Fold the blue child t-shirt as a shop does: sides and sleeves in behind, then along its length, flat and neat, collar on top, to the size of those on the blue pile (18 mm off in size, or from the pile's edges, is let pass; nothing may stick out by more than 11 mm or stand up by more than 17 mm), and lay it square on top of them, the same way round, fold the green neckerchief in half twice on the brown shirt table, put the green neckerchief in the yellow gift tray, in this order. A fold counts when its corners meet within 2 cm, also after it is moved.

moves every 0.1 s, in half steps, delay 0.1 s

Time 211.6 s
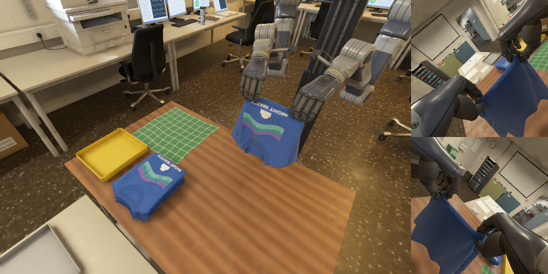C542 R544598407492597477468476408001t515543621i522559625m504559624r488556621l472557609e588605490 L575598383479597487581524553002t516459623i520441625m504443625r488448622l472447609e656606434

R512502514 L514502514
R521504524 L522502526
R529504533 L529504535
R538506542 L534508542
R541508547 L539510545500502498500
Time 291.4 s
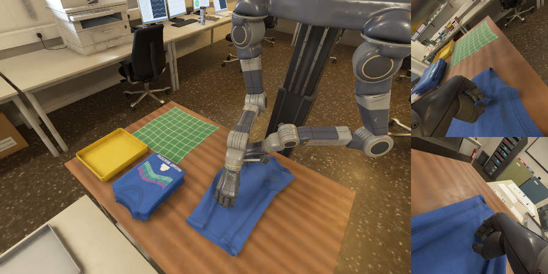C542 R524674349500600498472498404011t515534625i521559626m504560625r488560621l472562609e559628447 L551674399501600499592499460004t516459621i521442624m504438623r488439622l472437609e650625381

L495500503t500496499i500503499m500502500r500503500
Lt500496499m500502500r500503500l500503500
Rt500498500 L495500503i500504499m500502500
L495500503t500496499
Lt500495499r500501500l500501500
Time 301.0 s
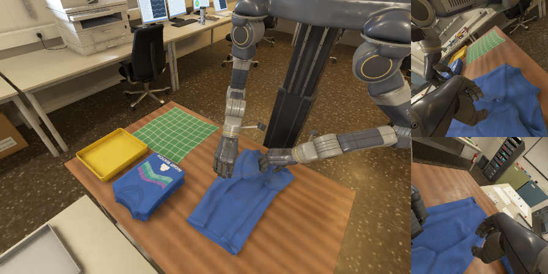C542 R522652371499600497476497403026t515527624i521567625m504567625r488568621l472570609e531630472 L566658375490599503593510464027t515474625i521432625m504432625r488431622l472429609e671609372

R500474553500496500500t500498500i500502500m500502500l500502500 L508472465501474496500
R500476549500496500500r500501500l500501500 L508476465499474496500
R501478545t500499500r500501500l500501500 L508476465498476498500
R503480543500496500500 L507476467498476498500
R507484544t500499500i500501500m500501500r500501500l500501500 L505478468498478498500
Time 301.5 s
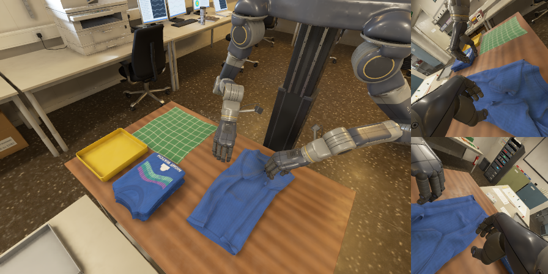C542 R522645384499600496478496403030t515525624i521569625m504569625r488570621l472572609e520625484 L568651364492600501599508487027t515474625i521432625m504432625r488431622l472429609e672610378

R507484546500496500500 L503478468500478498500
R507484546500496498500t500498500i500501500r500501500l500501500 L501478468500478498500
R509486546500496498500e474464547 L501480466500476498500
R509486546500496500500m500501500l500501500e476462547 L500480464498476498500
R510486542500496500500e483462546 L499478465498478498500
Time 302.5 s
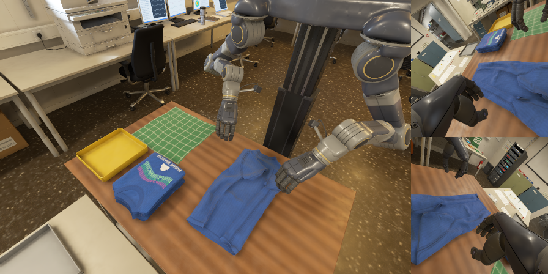C542 R525638405499600497485497401034t515523624i521571625m504571625r488572622l472573609e511608506 L569641347496600499596504527027t515474625i521432625m504432625r488431622l472429609e662619381

hold
hold
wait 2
L502502502
L503506507502500498500
L506514511505500497500e500502512
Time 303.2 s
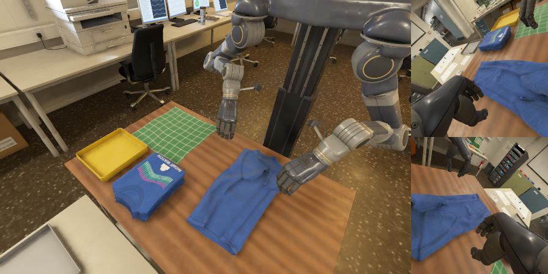C542 R525638406499600497485496401034t515523624i521571625m504571625r488572622l472573609e511607507 L569641346497600499596503528027t515474625i521432625m504432625r488431622l472429609e662619381

L508520515507500497500e497506522
L507524519509502497500e493510529
L506528523511502498500e491512533
L505528529511504498500e486512536
R502500502 L501530533512506498500e482514540
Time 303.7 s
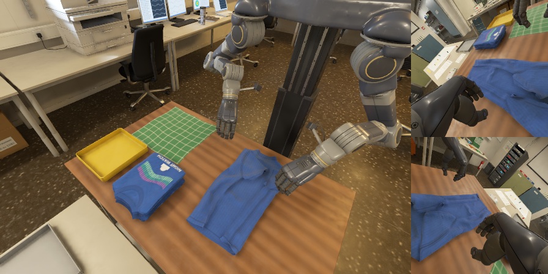C542 R525638406499600497485496401034t515523624i521571625m504571625r488572622l472573609e511607507 L570648351500600507596498527027t515474625i521432625m504432625r488431622l472429609e660621389

L497530534512506498500e475514541
L492528537514506500500e471514542
L486524538514508502500e467516541
L480518535512512504500e462516536
L475514530509512506500e456516534
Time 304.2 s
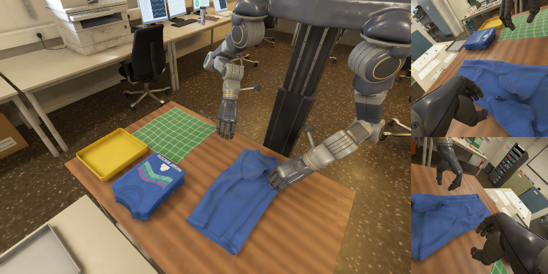C542 R526638406499600497485496401034t515523624i521571625m504571625r488572622l472573609e511607507 L568655361500598519598496520027t515474625i521432625m504432625r488431622l472429609e651625399

L470508526507514507500e453516529
L465504519505514509500e450516520
L462498512502514511500e449514514
L463494504500516512500e448512508
L464492496496516512500e449510500
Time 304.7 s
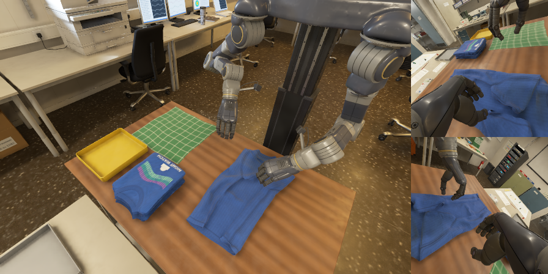C542 R525638406499600497485496401034t515523624i521571625m504571625r488572622l472573609e511607507 L558656367496597524600503506027t515474625i521432625m504432625r488431622l472429609e638629404

L465490488494516511500e453510491
L471490481493516509500e458508485
L476490474489516508500e463506480
L482490471487516506500e467506477
L487492470487514504500
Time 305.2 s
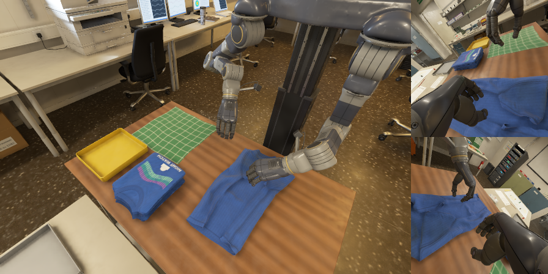C542 R525638406499600496485496401034t515523624i521571625m504571625r488572622l472573609e511607507 L549654361491598518599511490027t515474625i521432625m504432625r488431622l472429609e626631400

L493494467487512504500
L497494467488512502500
L501496468490510500500
L504498472490510500500e494500475
L506498477490508500500
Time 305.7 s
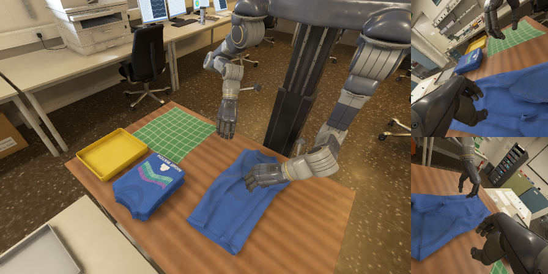C542 R525638406499600496485496401034t515523624i521571625m504571625r488572622l472573609e511607507 L547653352490599508597511477027t515474625i521432625m504432625r488431622l472429609e622632393

L510500477492506499500
L506500485494506499500
L504498490
L503498494498502500500
hold
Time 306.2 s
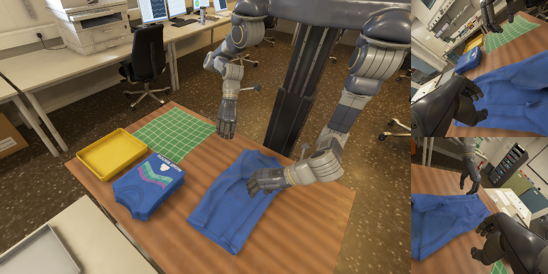C542 R525638406499600496485496401034t515523624i521571625m504571625r488572622l472573609e511607507 L549653347491600503595509472027t515474625i521432625m504432625r488431622l472429609e621632390

hold
L502500502
hold
hold
L504500503
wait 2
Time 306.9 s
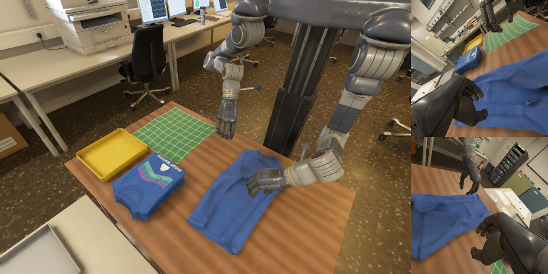C542 R525638406499600496485496401034t515523624i521571625m504571625r488572622l472573609e511607507 L549653347492600503595509471027t515474625i521432625m504432625r488431622l472429609e622632390

R509502497500498500500 L502500500
R515504494500494500500 L500502500t500501500i500499500m500499500r500499500l500499500
R528510490498488500500 L500504500500502498500
R539514484496484499500 L498506502498504498500t500502500i500498500r500499500l500499500
R548520479496482501500e488516474 L498508502498506500500
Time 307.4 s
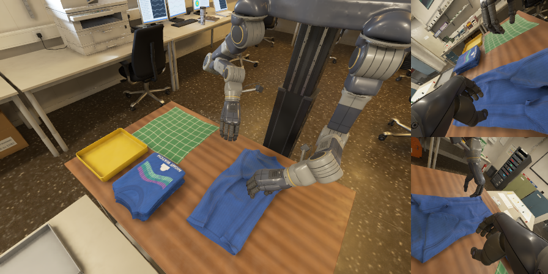C542 R531640403500600495493495400034t515523624i521571625m504571625r488572622l472573609e510608505 L548654347493600503595508470029t515475625i521431625m504431626r487430622l472429609e621632390

R556522477496478501500e485520467 L496508501500506500500m500499500r500499500l500499500
R563524475496474499500e490522462 L496510501500506498500i500499500
R565528474496472499500e494524461 L495512503498506498500t500501500i500499500m500498500r500498500l500498500
R565530474496472499500e499524457 L495512503498506500500r500499500
R565528474496472499500e501526458 L495514503500506500500t500502500i500499500r500499500
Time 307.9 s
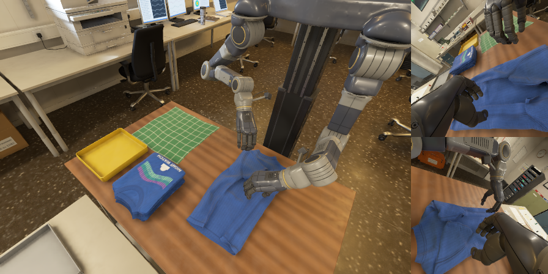C542 R547648396501600492517492402034t515523624i521571625m504571625r488572622l472573609e508615494 L547657348494600502593506464032t514477625i521429625m504429626r487428622l472427609e621632388

R561528475496474499500e505524458 L496514501500506498500l500499500
R556528477496476499500e516524466 L496514501500506498500i500499500m500499500r500499500l500499500
R549526482498478500500e520522473 L498514502498504500500e505498493
R543522485498480498500e524520477 L497514504498504500500
R534522487500484500500e527518484 L500512502
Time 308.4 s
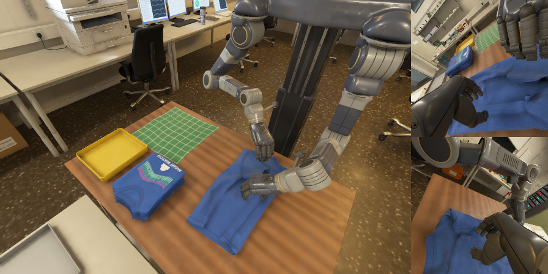C542 R562655390504599491539490408034t515523624i521571625m504571625r488572622l472573609e512621486 L546661348495600502591505460035t514478624i521428625m504428626r487428622l472426609e621631386

R528520490502486500500e523516481 L500512502500502500500
R528520490504486501500e520514479 L500514502
R528520490504486503500e528516478 L500512502
R526520492506486503500e536518479 L502512502
R524520492506486503500 L502512500
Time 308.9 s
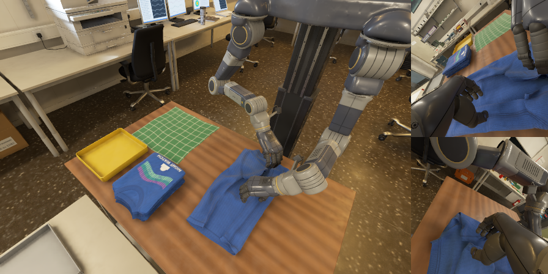C542 R569661387503600495551494414034t515523624i521571625m504571625r488572622l472573609e520626480 L545665348496600502591505459035t514478624i521428625m504428626r487427622l472426609e621631387

R524518492505488505500 L502512500
R521518493505488505500 L502512500
R517518495506490503500 L502512502
R515518496506492503500 L500512502
R511516498504494503500 L500512502
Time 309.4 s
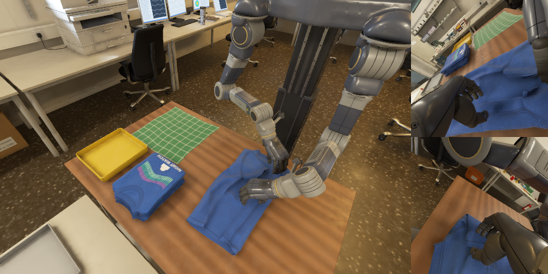C542 R574666386500600500560500420034t515523624i521571625m504571625r488572622l472573609e526629474 L545669348495600502591505459035t514478624i521428625m504428626r487427622l472426609e621631387

R506516499 L502510502
R504516501 L502510502
R502516502500500500500 L500512502
R500518502 L500512502
R500518502 L502512502
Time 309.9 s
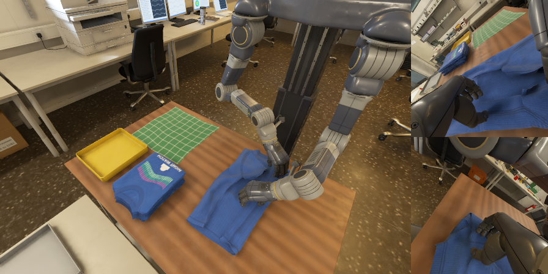C542 R575671385499600501561502421034t515523624i521571625m504571625r488572622l472573609e526629474 L545672348496600502591505459035t514478624i521428625m504428626r487427622l472426609e622631388

R502514502 L502510500
R502512502 L502508500
R500510500
R500506500 L500504502t501501500
R500504502
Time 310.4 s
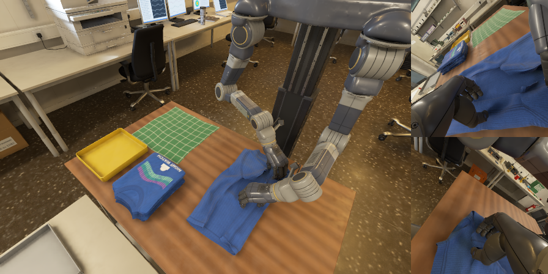C542 R575674385500600501561501421033t515523624i521571625m504571625r488572622l472573609e526629474 L545674348495600502591505459035t515478624i521428625m504428626r487427622l472426609e622631388

hold
hold
R500504500498500500500r500497500l500498500 L504502501t501500500i500501500m501501500r500503500l500503500
R502504500494500497500t501504500i500498500m500499500r500494500l500495500 Lt501494499i500503499m501502499r500507500l500506500
R502504500t500502500i500498500m500497500r500497500l500497500 L506502499t501489498i499506499m500504499r500506500
R502504498t501503500m500499500r500496500l501496500 L506502499t501486497i499507499m500504499l500504500
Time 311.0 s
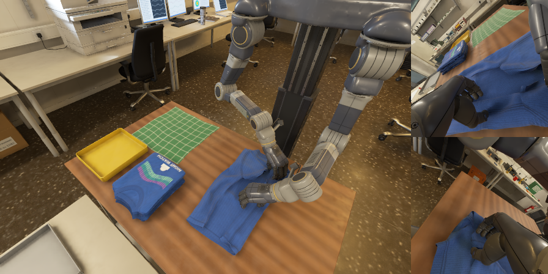C542 R575674385501600498561498421030t515524624i521569625m504570625r488568622l472570609e525629475 L546674348496600502591505459031t515476624i521430625m504429625r487432622l472430609e622632388

Rt501508498i500496499m500498499r500497500l501497500 L506500501502500502500i500506499m500504499r500502500
R502502498t501514497i500494499m500497499r500497500l500497500 L506500501t500492498i500505499m500504499r500503500l500503500
R502502498r500498500l500498500 L506498499r500503500l500503500
R502502498i500496499m500498500r500498500l500498500 L504498499500500502500t500497500i500503500m500503500r500503500l500503500
R502502498502500500500t500504499i500496499m500497500r500497500l500497500 L504498499t500497500i500503500r500503500l500503500
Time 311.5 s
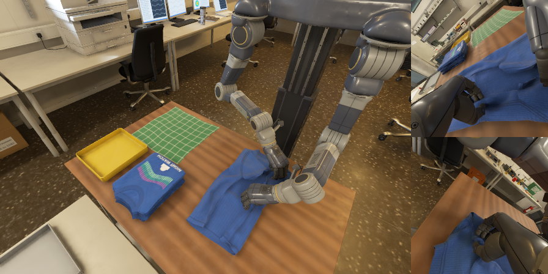C542 R576674384501600498561498421012t516537621i521563624m504565624r488564622l472566609e526629474 L547674347495600503591506459010t516462621i521438624m504435624r487437622l472434609e622632389

R504500499 L506500499502500502500m500502500
R504500499t500502500i500497500r500498500l500498500 L506500499t500497500i500503500m500503500r500503500l501503500
R504500499t500502500i500498500m500498500r500498500l500498500 L506500499
R504500499500500502500t500503500i500498500r500498500l500498500 L504498499500500502500t500497499i500503499m500503500r500503500l500503500
R504500499i500498500m500498501r500498500l500498500 L504500499t500496499i500504499m500503500r500503500
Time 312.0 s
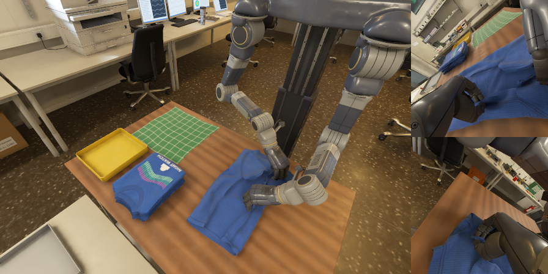C542 R576674383501600499561499421005t516540621i521559623m504561623r488560621l472563609e527629473 L548674347493600503591508459004t516459621i521441624m504439624r487440622l473439609e622632389

R505500497502500500500t500504499i500497500r500498500l500498500 L506500499502500502500l500502500
Rm500498500r500498500l500498500 Li500504499
Rt500505499i500496500m500498500r500498500l500498500 L504500501t501495499i500505499m500503500r500502500l500502500
Ri500496499r500498500l500498500 L502500500500500502500
Rt500506498m500498500r500498500l500498500 Lm500503499r500502500l500502500
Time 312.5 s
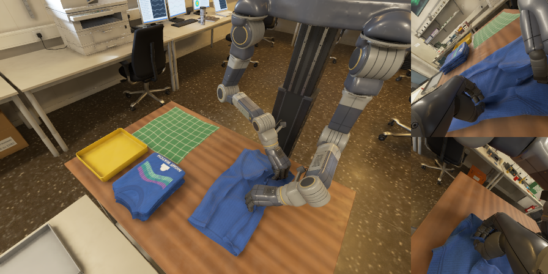C542 R577674382501600500561500421003t516540622i521558624m504559624r488557621l472559609e528630472 L549674346491600504591510459002t516458622i521442624m504441625r487443622l472442609e622632390

Rt500507498i499495499m500497500r500498500l500498500 Lt500494498i499506498m500503499r500502499l500502500
Lm500503499
Lr500502500
Rt501508497i500494498m500497499r500498500l500498500 Lt501493498m500503499
Rt501509497
hold
Li500507498m500503499l500501500
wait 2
R500500502 L502498502t501492497r500501499
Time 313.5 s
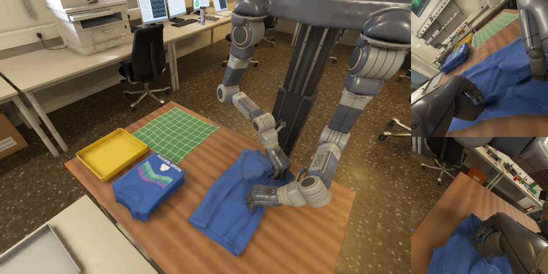C542 R577674382501600500561500421002t516540623i521557625m504557624r488553621l472555609e528630472 L549674346491599504591510459001t516458622i521442625m504442625r487446622l472445609e622632390

R500496502 L500496502
R500490502498498500500 L500492502498500498500r500501500
R498484502 L499490504499500496500
R497482504496500497500 L497488504499500496500
R497482504496500497500 L497486504
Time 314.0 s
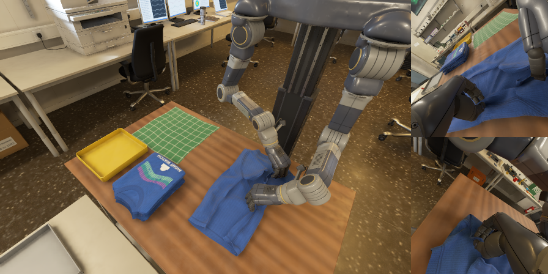C542 R576671383501600498561498421001t516541623i521557625m504556624r488553621l472555609e527629473 L549672346493600503591508459001t516458622i521442625m504442625r487446622l472445609e622632389

R497482504496498497500 L497486504498500498500m501503499
R497482504 L499488504499500496500
R499488504498498500500 L499492504
R500492502 L499494504m500503499
L500496502
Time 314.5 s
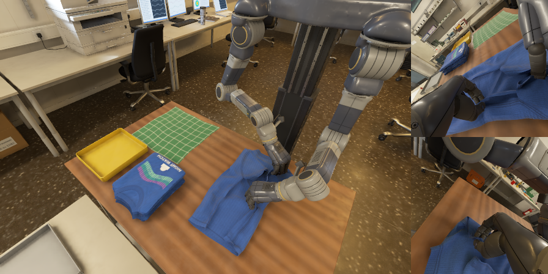C542 R576668383503600496562495422001t516541623i521558625m504556624r488553621l472555609e527629474 L548670347495600503591505459001t516458622i521442625m505443625r487447622l472445609e622632389

R502498500 Li500507498
hold
hold
L500500502498500500500m500503499r500501500l500501500
R500498502498500498500
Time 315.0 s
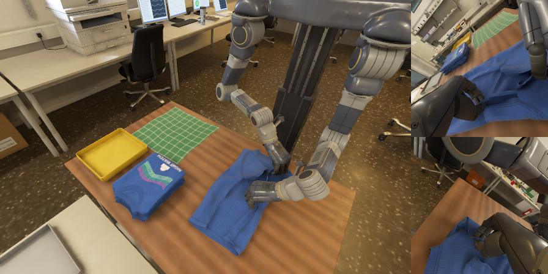C542 R576668383503600496562495422001t516541623i521558625m504556624r488553621l472555609e527629474 L548670347495600502591505459001t516459622i521443625m504443625r487447622l472445609e622632389

R499494504 L502498502
R497490504 L500496502i500507498
R495486505498498500500 L499496504500500498500
R491482505496498497500 L497496504498500498500
R489480506496498497500 L497496504498500498500t500491497m500503499
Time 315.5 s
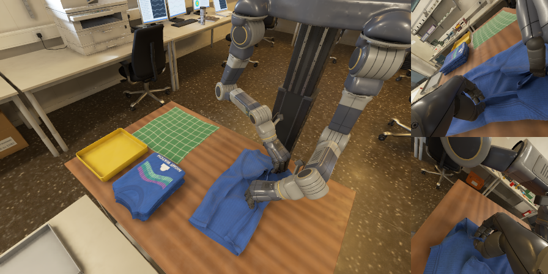C542 R575665383505600494563493423001t516541623i521558625m504556624r488553621l472555609e525629475 L548669347496600502591504459001t516459623i521443625m504443625r487447622l472446609e622632388

R489480506494496497500 L497494506499500496500
R489480506495496495500 L497494506r500501499
R489482508497496495500r500499500e482494511 L497496506498500498500i499508498m500504499l501501500
R489488508496496497500 L497498504498500498500i499508497
R487492508494496497500 L497498504499500496500t501490496r500501500
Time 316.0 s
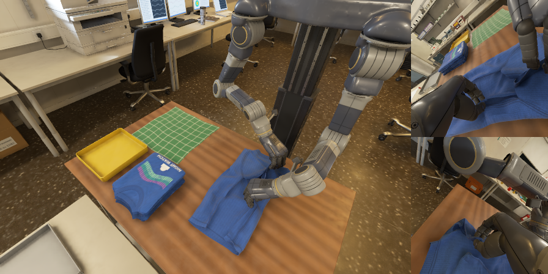C542 R572660385508599491565487425001t516541623i521558625m504556624r488553621l472555609e522627478 L547668348499600500591501459000t516459623i521443626m504444625r487448621l473446609e621631388

R484496510494496497500 L497498506499500496500i499508497m500504498l500501500
R484500510497496495500 L495498505498500498500
R482502511497496495500 L495498505496500497500
R478504511495496495500 L497500506497500495500
R478502511495496495500 L497500506499500496500
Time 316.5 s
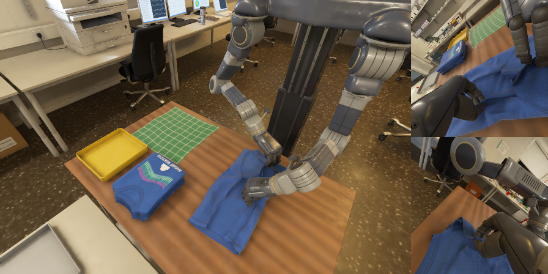C542 R566660387513598487567481429001t516541623i521558625m504556624r488552621l472555609e517624483 L546668349503600498591496459000t516459623i521443625m504445625r487448622l473447609e621631387

R478504513495494495500 L495500505499500496500
R478504513495494495500 L495500503497500495500
R480504511495496495500 L497500504497500495500
R482504511497496495500 L497500506499500496500
R484504510496496497500 L497502506499500496500
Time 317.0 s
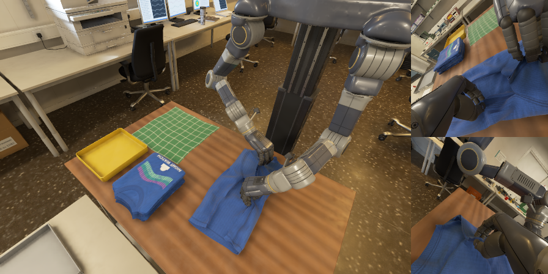C542 R561661390518597483569475433001t516541623i521558625m504556624r488552621l472555609e513620488 L545669350507600497591492459000t516459623i521443625m504445625r487448622l473447609e620631385

R486506510494496497500 L497502504499500496500
R486510510495496495500 L497502504498500498500
R487512508497498495500 L497504504497500495500
R487514508497498495500 L499504504
R486518510495496495500e487488508 L499504504499500496500
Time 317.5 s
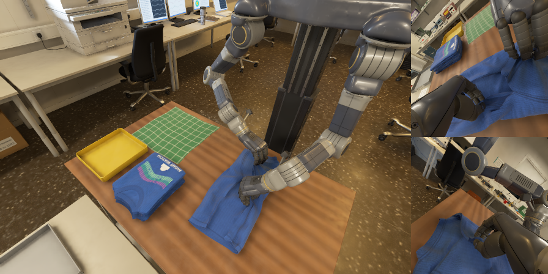C542 R557664392523595480570470436001t516541622i521558625m504556624r488552621l472555609e510618492 L544670351511599495590487459000t516459623i521443625m504445625r487449621l473447609e620631384

R489518508495496495500e487490508 L499506504499500496500
R489518508495498495500 L497506504497500495500
R489516506497498495500 L497506504
R493514507496498497500l501499500 L500504502498500498500
R495510505496498497500 L502502502
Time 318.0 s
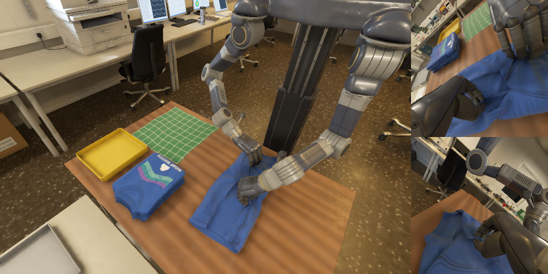C542 R553668393527593476571464439001t516541622i521558625m504556624r488552621l472555609e509616493 L543671351515599493590483460000t516459623i521443625m504445625r487449621l473447609e619631383

R497508504 L502502502498500498500
R500506502
hold
hold
hold
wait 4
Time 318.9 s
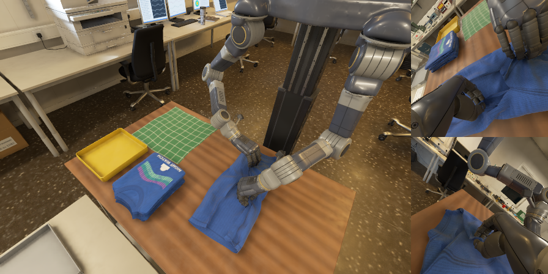C542 R553670394528593476571463440001t516541622i521558625m504556624r488552621l473554609e509616494 L543672351516598492590482460000t516459623i521443625m503444625r487449621l473447609e619631383

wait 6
Lt501490497
Lt501491497i500507497m500503499
Li500507498
R500502502t500505498i500494498m500499500r500502500l500502500 L500500502t500494498i500505498m501501499r500499500l500498500
Rt499498501i500499500m500503501r500506500l499506500 Lt500501500i500501499m501498500r500495500l500494500
R500502502t499492502i500503500m500505501r500509500l499509500 Lt499507501i500496500m500495500r501492500l500493500
Rt499491502i500504500m500505501l500507500 Lt499509501i500495500m500495500r500491500l500494500
L502500500r500494500l500494500
R502500500t500497500
